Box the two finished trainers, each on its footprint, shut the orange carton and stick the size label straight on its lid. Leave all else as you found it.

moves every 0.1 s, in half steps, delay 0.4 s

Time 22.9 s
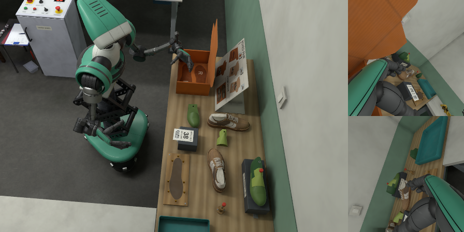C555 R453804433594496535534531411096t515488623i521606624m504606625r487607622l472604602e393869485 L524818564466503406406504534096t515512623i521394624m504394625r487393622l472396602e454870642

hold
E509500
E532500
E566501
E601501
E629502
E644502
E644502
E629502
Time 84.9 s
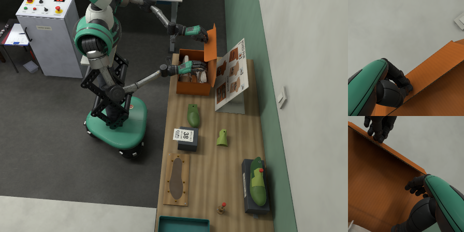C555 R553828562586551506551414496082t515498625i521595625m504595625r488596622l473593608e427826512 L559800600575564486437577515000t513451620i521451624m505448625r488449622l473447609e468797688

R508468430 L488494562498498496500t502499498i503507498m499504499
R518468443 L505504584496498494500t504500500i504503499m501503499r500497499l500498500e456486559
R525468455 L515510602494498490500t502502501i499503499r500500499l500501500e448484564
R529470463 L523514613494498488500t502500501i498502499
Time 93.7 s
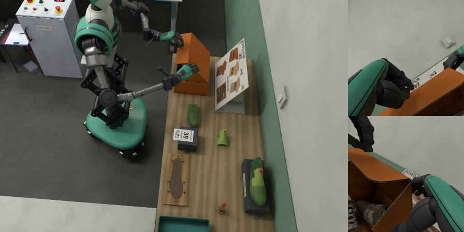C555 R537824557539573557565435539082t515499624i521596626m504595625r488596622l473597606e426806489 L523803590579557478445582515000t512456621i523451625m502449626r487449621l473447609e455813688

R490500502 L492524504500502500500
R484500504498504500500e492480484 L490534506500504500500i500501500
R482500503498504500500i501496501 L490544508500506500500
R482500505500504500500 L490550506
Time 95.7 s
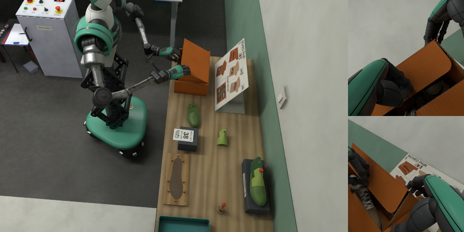C555 R523832559534586538581452535084t515499624i521598625m504597625r488596622l473597606e419799482 L521839591579557475446582517000t512457622i522451625m503449626r487449621l473447609e444820689

R492518502490506508500i500494501m500495500 L461470525
R494516502490506506500m500495500 L459460531i500498500
R494516502490506506500 L461456539
R494518504488506506500 L469452545m500501499
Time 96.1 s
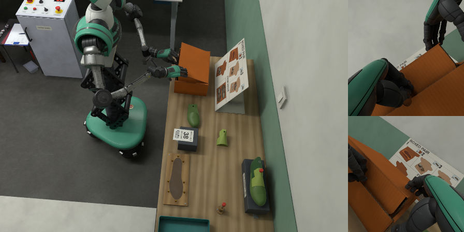C555 R519838560528593524589466531084t515499624i522597625m504598625r488596622l473597606e419805486 L516842593579557475446582516000t512458623i522453625m503449626r487449621l473447609e442820692

R494518504486504506500 L475450549t502500499
R496518504486506506500i499499500 L480450551
R496520502486506506500i499500500m501497500 L481452549t501500500m501502500
R496520502488504506500 L485454546m501502500e487450546
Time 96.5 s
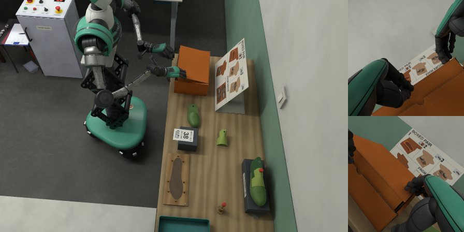C555 R518841560525595517591471529081t515499624i522593626m504595625r488596622l473597606e420807488 L508834600578557475446582516000t512458623i522453624m503449626r487449621l473447609e438815701

R498520502492502504500i500502500 L495456540
R498520502496502504500 L513462530
R498518500i500502500m500498500 L525470519m500501499
R500514500 L524478511i501497501
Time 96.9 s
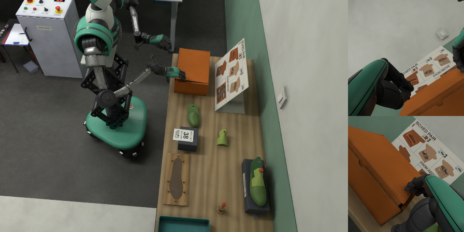C555 R517846560521598507593478528080t515499624i521593626m504595625r488596622l473597606e422810491 L504823611578557475446582516000t512459622i522454624m504449626r487449621l473447609e434806711

R500512498 L516486508
R500512498m500499500 Lm500502499
Rr499499501
hold
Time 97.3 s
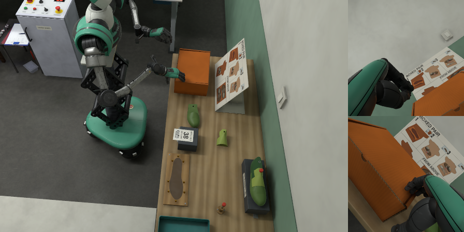C555 R517848561520598505594479527081t515499624i521595626m504594625r488596621l473597606e423812492 L507817616579557475446582516000t511459623i522453624m504449626r487449621l473447609e434800715

hold
hold
Rm499499501 Li500498500
L504502498
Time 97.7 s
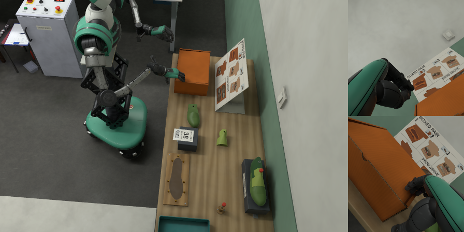C555 R517848561521598505594478528082t515499624i521595626m504595625r488597621l473597606e422812492 L508816617579557475446582516000t512459623i522453625m503450626r487449621l473447609e434800715

Rr499498501 L506502498
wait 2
Rm500500499r500497501
Rm500501500
R502508498t500504500i500497500m500496500r500495500l500496502
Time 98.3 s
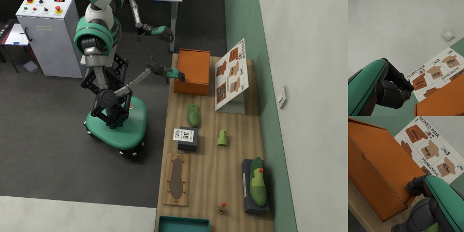C555 R517848561521598504594478528082t515499624i521595626m504595625r487597621l473597606e422812492 L508816616579557475446582516000t512459623i522453624m503450626r487449621l473447609e435800715

R502500498500500504500t500510500i500492500m500491500r500489500l500491503
R502488498t500512500i500490500m500488500r500487500l500489503
R500468498500500502500t500511500i500490500m500488500r500487500l500490501
R500448498t500511500i500490500m500488500r500488500l500488500
R500430500500502498500t500510500i500490500m500489500r500488500l500490500 L500498500
R504422496500504496500t500509500i500490500m500495500r500495500l500495500 L506500502500500504500
R508424484500510496500t500502500i500494500m500496500r500495500l500497500 L518504505502500512500
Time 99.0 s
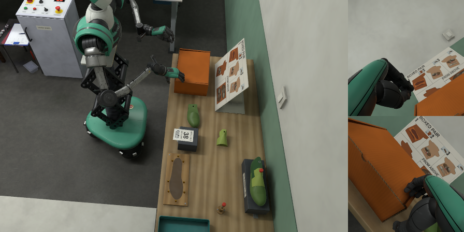C555 R517846560520598504594479528060t515510625i521585626m504584626r487585621l473585609e423811492 L509817616578557475446582516000t512459623i522453624m503450626r487449621l473447609e435800715

R515428470502518494500t500503500i500496500r500497500 L534510511507498522500
R525434451502530492500t500504499i500496499m500496499 L552514514511496534500
R532440437502540490500t500501500i500499500m500499500r500499500 L569518518513496544500
R536448427502548490500t500501500 L581522522516496552500e558468488
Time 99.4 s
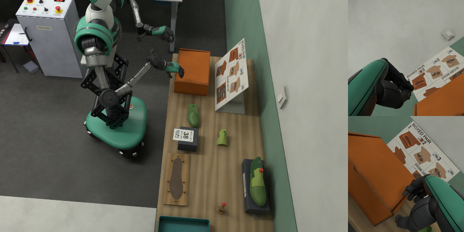C555 R517831559523597504594477525039t515520625i521574626m504574626r487576621l473576609e426808490 L510817617577559475443581517000t512459623i522453624m503450626r487449621l473447609e435799715

R538452425502548490500t500499500 L583522526514494556500
R536460431502544490500 L575520522514494550500
R528468443500536492500 L561516516509496542500
R519476459498526494500 L542512511507498530500
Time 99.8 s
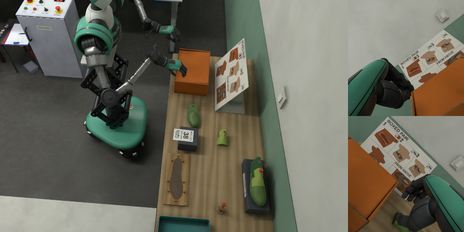C555 R523819547529596499596471500035t515522624i521572626m504572625r487573621l473575609e428807490 L522822620558580484423560522000t512459623i522453624m503450626r487449621l473447609e443795714

R511484476498516496500 L524506507505498518500
hold
R500498498 L502500502500500502500t501500499
Li501497501
